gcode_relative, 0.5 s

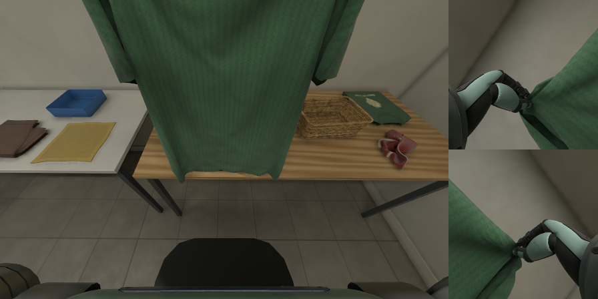R 427 -168 700, 76 0 -65, 65 9 76, 0, tips 17 30 104, 18 43 106, 4 38 106. L 426 168 699, 76 0 -65, -65 8 -76, 0, tips 10 -31 105, 18 -43 106, 3 -44 108. Base. Head 0 48. Camera 99 0 647, 63 0 -78, 0 -100 0

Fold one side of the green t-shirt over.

T1 G91 G1 X-37.0 Y-2.0 Z-43.0 A-0.3 B10.2 C0.0 S0.0
T2 G91 G1 X-37.6 Y0.0 Z-42.1 A0.1 B9.9 C0.5 S0.0
